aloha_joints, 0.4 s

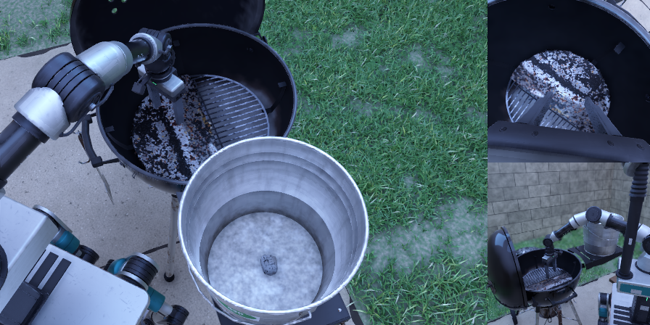R joints -71 70 25 63 -30 53 24, 84 632 718, 0 0 -100, -97 25 0, 80. Torso joints 153. Camera 625 -29 1858, -21 46 -87, 91 42 1
[-1.245, 1.219, 0.441, 1.104, -0.528, 0.924, 0.427, 0.63, 0.153]

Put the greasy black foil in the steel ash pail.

[-1.286, 1.351, 0.419, 1.006, -0.538, 0.883, 0.420, 0.63, 0.153]
